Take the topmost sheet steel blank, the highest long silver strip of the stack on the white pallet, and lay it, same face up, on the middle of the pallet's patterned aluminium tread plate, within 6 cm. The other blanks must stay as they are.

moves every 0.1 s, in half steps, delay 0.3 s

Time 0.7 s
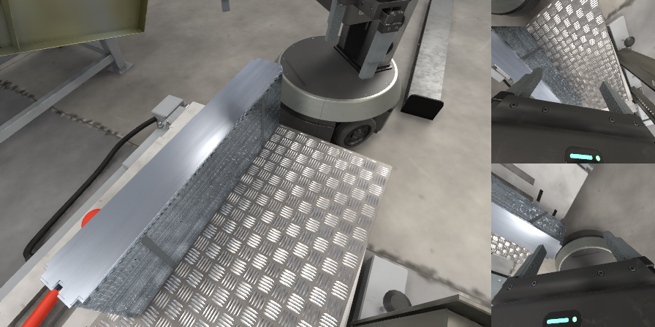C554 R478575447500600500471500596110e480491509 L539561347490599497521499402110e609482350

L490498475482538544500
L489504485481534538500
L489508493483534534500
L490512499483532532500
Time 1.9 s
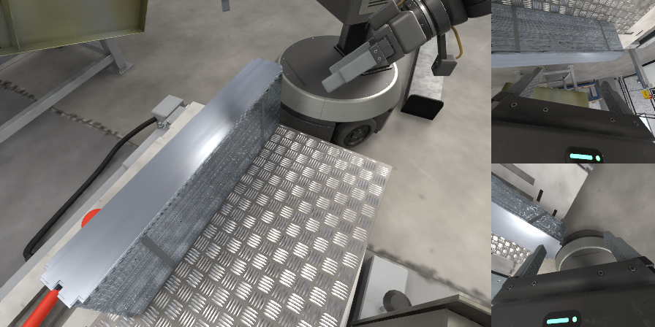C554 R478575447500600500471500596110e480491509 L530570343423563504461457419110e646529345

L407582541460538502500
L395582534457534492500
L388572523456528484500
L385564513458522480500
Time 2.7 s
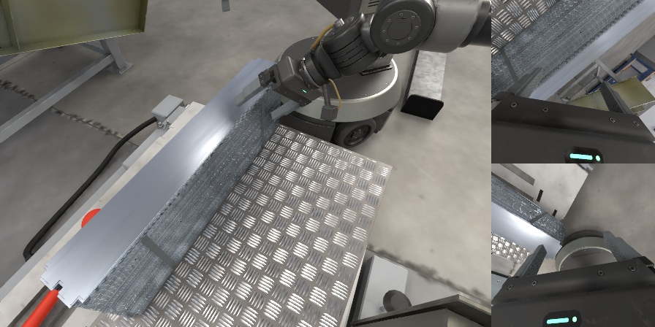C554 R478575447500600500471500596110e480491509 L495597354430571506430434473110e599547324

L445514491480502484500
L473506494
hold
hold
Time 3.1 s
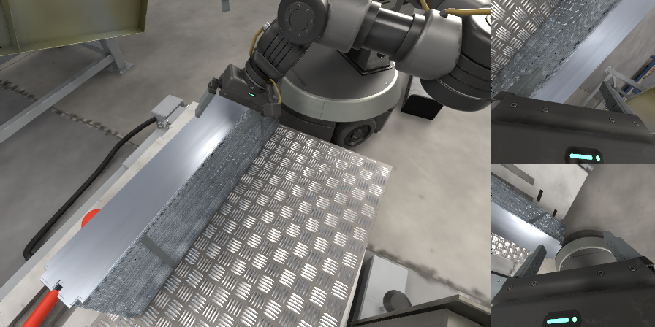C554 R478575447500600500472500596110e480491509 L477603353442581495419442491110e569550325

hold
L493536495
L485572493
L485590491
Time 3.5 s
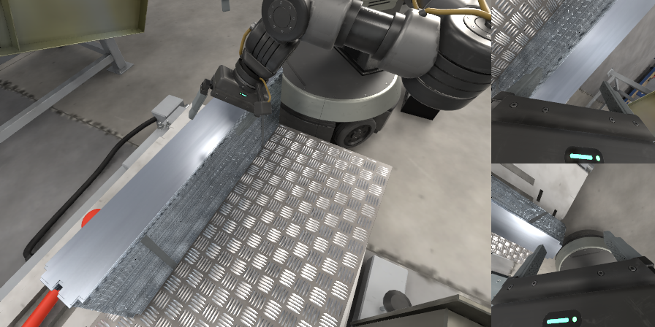C554 R478575447500600500471500596110e480491509 L476603353443582494419442491110e567550326

L489574495
L496552496
L498538500
L500532500
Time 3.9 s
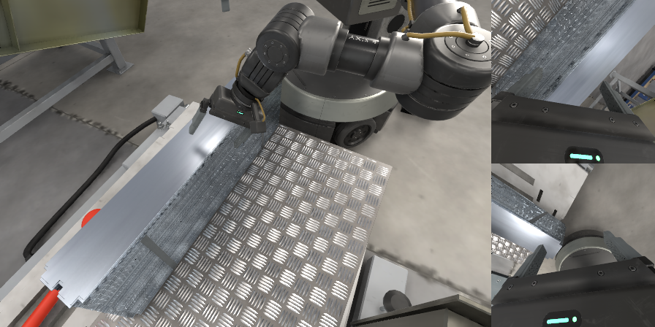C554 R478575447500600500472500596110e480491509 L474617351443582494419443491110e567557326

L502532502
L504542500
L506550501
L514552503
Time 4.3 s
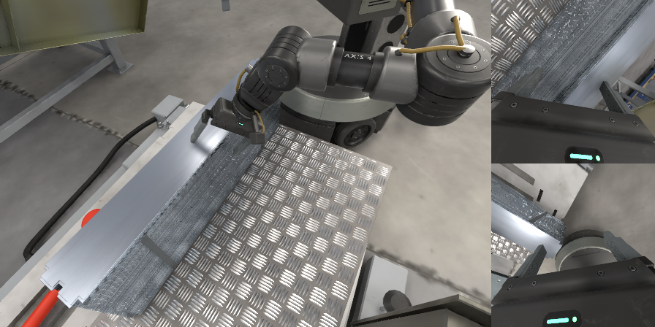C554 R479575448500600500471500596110e480491509 L473621351440580493421440491110e569560327

L525550508
L540548514
L552548519
L556548521
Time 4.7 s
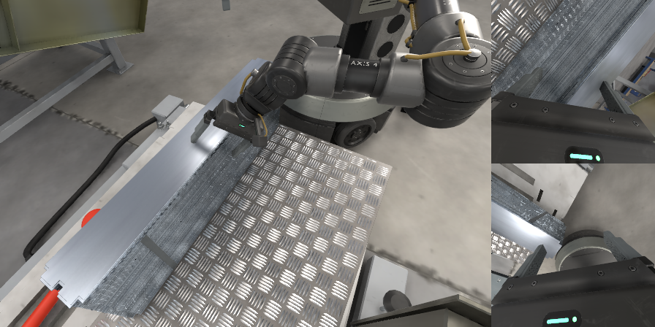C554 R478575448500600500472500596110e480491509 L473622351436576492424435491110e572562326

L558548521502504478500
L560548522
L560548520
L556548519
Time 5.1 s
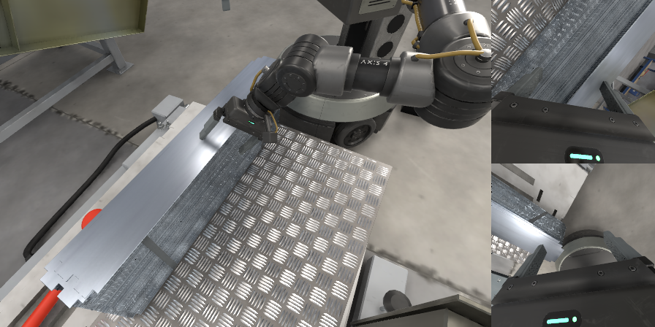C554 R479575448500600500471500596110e480491509 L480622355435576492425435490110e576561325

L550546517
L539532512e486490499
L527516508
L516500502
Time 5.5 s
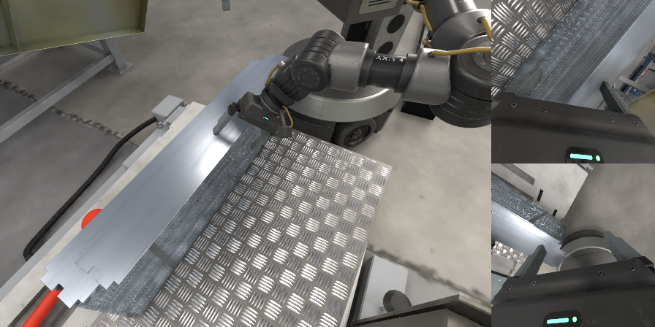C554 R479575448500600500471500596110e480491509 L487622358436576491425435490110e581560325

L508486501503504486488
L500488502500502504500
L490492501496500524478
L490500499495500535500
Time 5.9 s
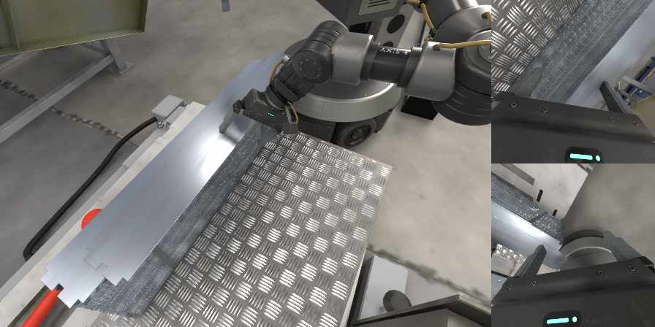C554 R478575447500600500471500596110e480491509 L491621358441580493420440491108e580557324

L487498495496498539488
L489494495496498541500
L491494495496498541487
L493492493494498543500
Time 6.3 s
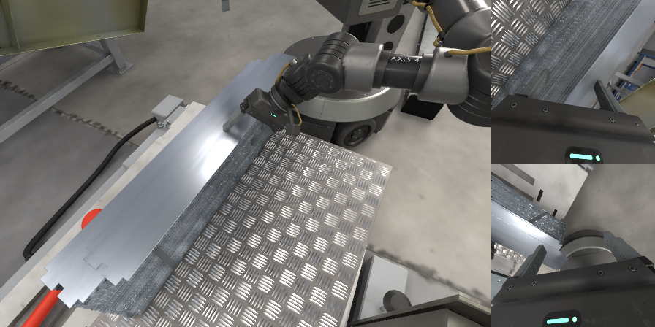C554 R478575447500600500472500596110e480491509 L488620358426567492433426492073e589559324

L493492493494498543488
L495488492494498543500
L497488494494498541488
L497484494494496543500
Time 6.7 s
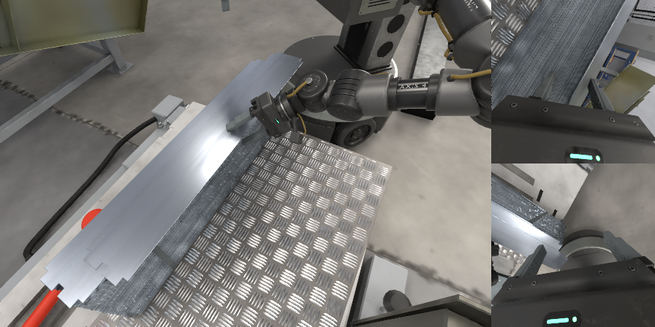C554 R478575448500600500472500596110e480491509 L486618358411545489456411494049e596565326

L499486494494496543487
L501484494494496543500
L504484496494498539500
L504488498496498526500
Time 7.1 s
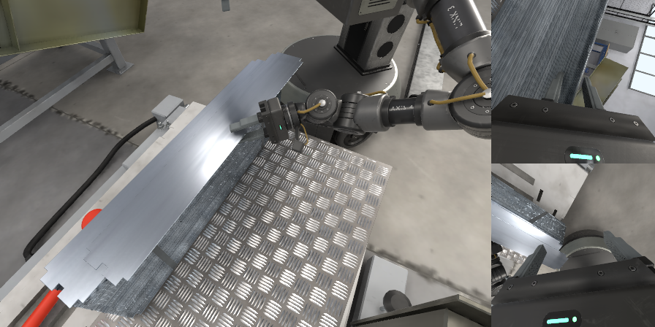C554 R478575447500600500471500596110e480491509 L486616357403519487481402497024e596576329

hold
hold
hold
L500500500500500500477
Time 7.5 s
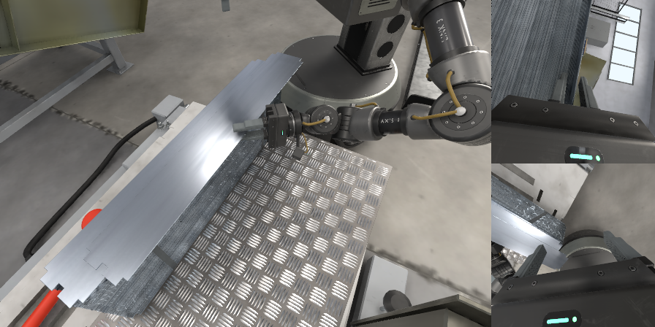C554 R478575447500600500471500596110e480491509 L486614356401501486499400500024e595583332

hold
hold
hold
L500504500500500500500
hold
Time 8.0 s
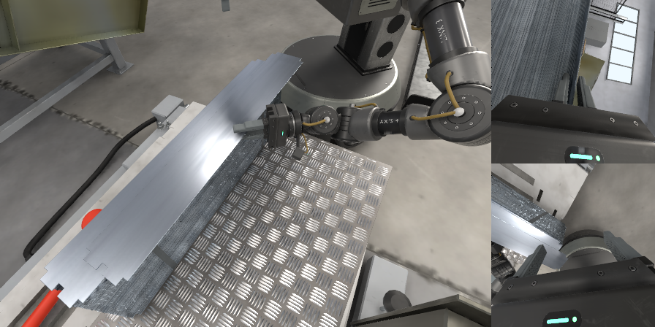C554 R478575447500600500472500596110e480491509 L486613356401500485500400500003e595583332

L502496496
L503484488
L507472467500500498500
L513462443498500498500
L517462420498498498500
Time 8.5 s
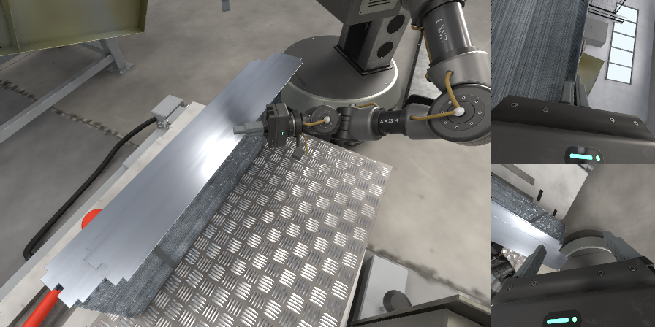C554 R478575447500600500472500596110e480491509 L486613356401500486500400500002e596582331

L519470408494496499500
L521482404492496497500
L521494402489496495500
L521506404487496491500
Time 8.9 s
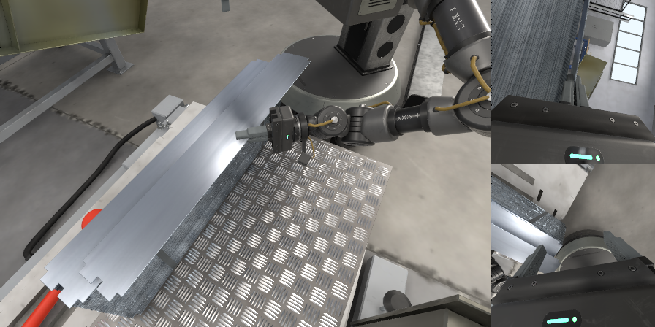C554 R478575447500600500471500596110e480491509 L489609345401506488494400501002e602567327

L521518406487494489500
L521530408486494483500
L520536412486494483500
L520544416482496482500
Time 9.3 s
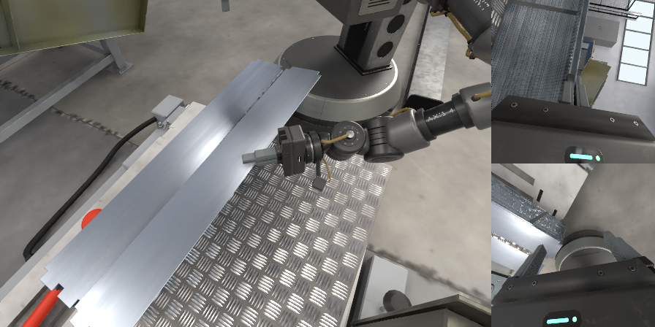C554 R478575447500600500471500596110e480491509 L493610326402513488486401508002e606558326

L519552428480496480500
L516556440480498478500
L512552455482498480500
L507538471487498487500
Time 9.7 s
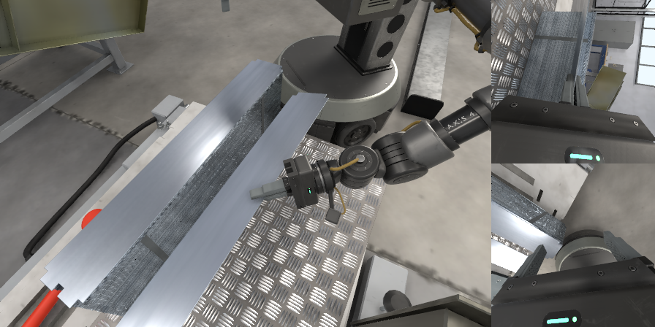C554 R478575447500600500471500596110e480491509 L497620309405528485470406517002e607556326

hold
L502496498498498502500
hold
hold
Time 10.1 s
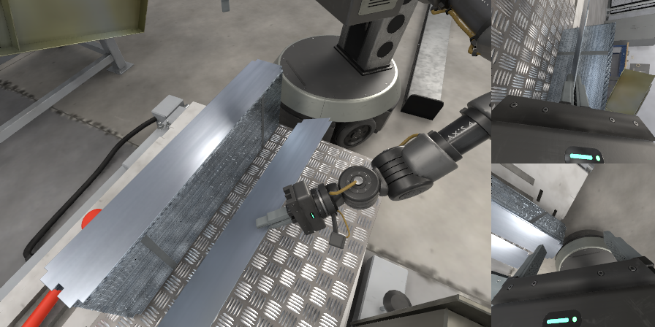C554 R478575447500600500472500596110e480491509 L499631300410540480456414526002e605559326

L498490500497498508500
R500506502e500508500 L500500502e496508498
R500520502e500520500 L500514504e498516498
R500536502e500536500 L500526500e500532500
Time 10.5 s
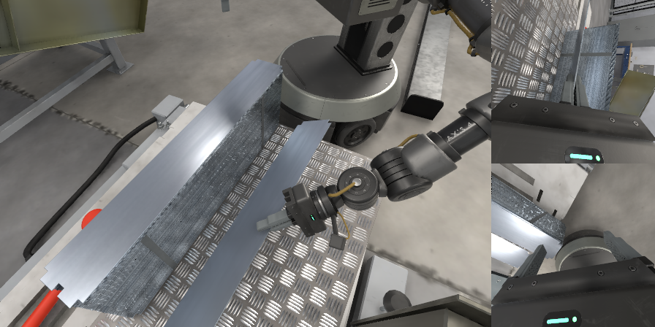C554 R478575447500600500472500596110e480491509 L500631300411540480456414526002e605559326

R502548502e498548500 L500538500e500548500
R502560502e496556498 L500552500e498558500
R500558502e496556498 L500550502499500506500e498556500
R500550502e498550500 L500542500e502552500
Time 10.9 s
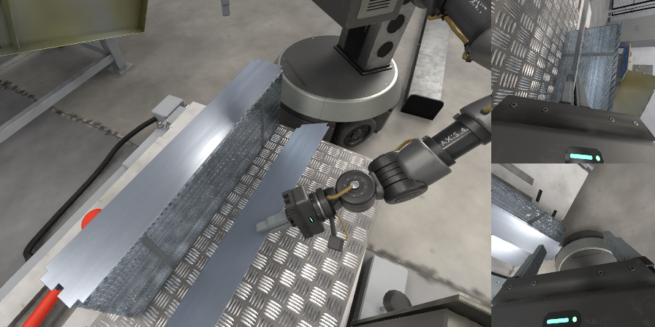C554 R478580447500600500472500596110e480497509 L499636300410540480456414526002e604565326

R500544500e500548500 L500536502e502548500
R500544502e500546500 L500536502e504546500
R500546502e500546500 L500538502500502504500e504544500
R502544502e500544500 L500534500e504544500
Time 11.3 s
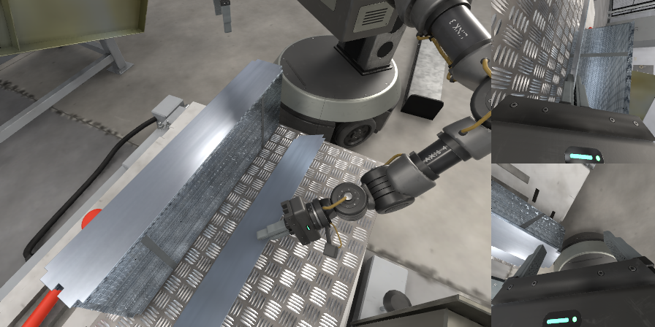C554 R478591447500600500471500596110e479508509 L499647300410539479457414527002e603575326

R502540502e500544500 L500532500e504542500
R500536502e502542502 L500528500e506540499
R500528502e504534502 L500520500501500506500e508532499
R500514502 Le504520500
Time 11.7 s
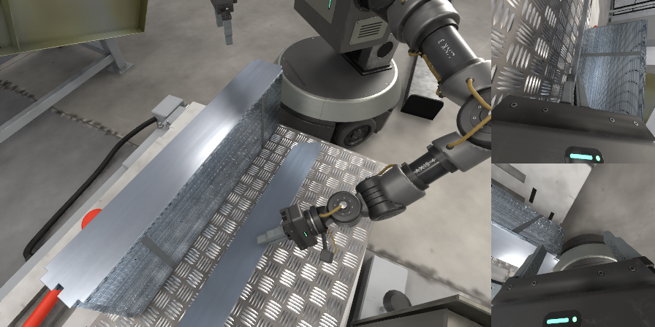C554 R478600447500600500472500596110e479516509 L499656300410539480457414526002e604584326

hold
hold
hold
hold
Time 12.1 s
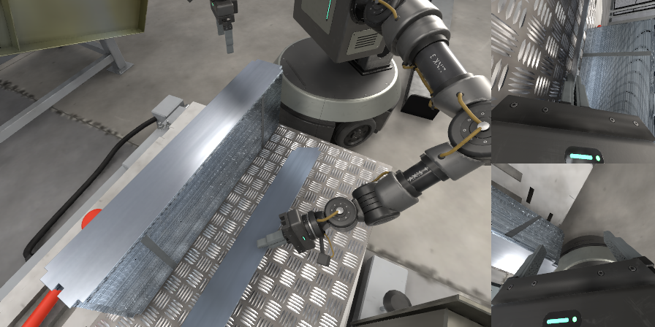C554 R478605447500600500471500596110e480521509 L499661300410539480457413526002e604588326

hold
L500500502
L500508502
L502514502
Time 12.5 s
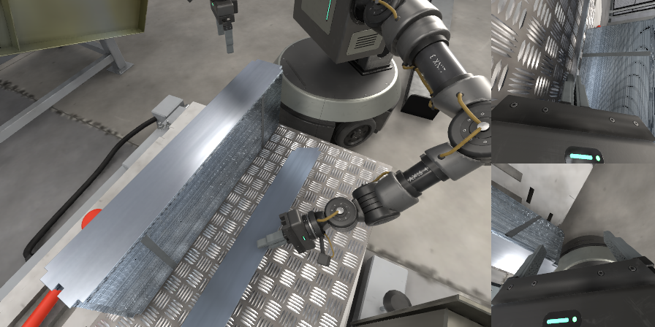C554 R478605447500600500472500596110e480521509 L499661300410539480457413526002e604588326

L500512500500500500528
L498504500
hold
hold
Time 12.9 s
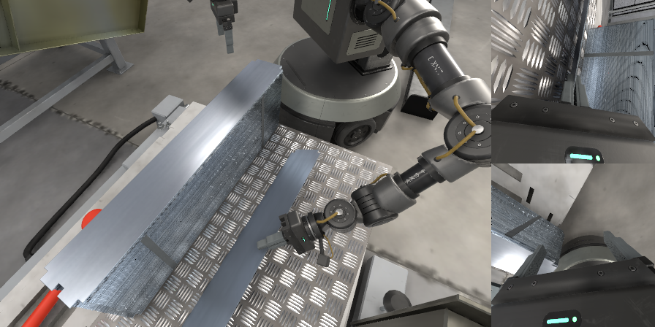C554 R478605447500600500471500596110e480521509 L500664300410538480457413526002e603591326

L502498502500500498509
L506502499495500492500
L510508495491500485500
L515512491486500479500
